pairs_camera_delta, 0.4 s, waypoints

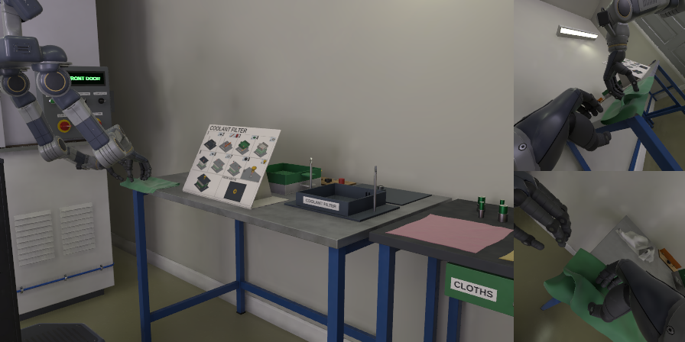R -536 32 2119, 1 99 17, 62 -14 77, 40, tips 15 19 124, 21 74 125, 4 74 125, -12 74 122, -28 76 109. L -625 14 2229, 73 67 -13, -60 72 33, 40, tips 15 -19 124, 21 -74 125, 4 -74 125, -13 -75 122, -28 -77 109. Base. Camera 1270, -1 -99 -17

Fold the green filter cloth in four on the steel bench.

R: position x=+0 y=+2 z=+1 rotation rx=+0.0 ry=+0.0 rz=-0.1 grip=-8 thumb thumb_x=+0 thumb_y=+5 thumb_z=+0 index index_x=+0 index_y=-4 index_z=+0 middle middle_x=+0 middle_y=-5 middle_z=+0 ring ring_x=+0 ring_y=-5 ring_z=+0 little little_x=+0 little_y=-5 little_z=+0 | L: position x=+0 y=+0 z=+0 grip=-1 thumb thumb_x=+0 thumb_y=+1 thumb_z=-1 middle middle_x=+0 middle_y=+0 middle_z=+0 ring ring_x=+0 ring_y=+0 ring_z=+0 little little_x=+0 little_y=+0 little_z=+0 | base forward=+0 left=+0 turn_left=+0.0
